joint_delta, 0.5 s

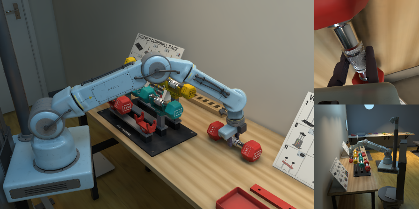R joints -1 64 -11 60 4 57 37, 762 -36 37, 17 7 -98, 91 38 18, 31. Torso joints 512. Base. Camera 234 -951 745, 19 86 -47, 97 -23 -2

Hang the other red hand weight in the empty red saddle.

R520373508681517439469470 B500500500
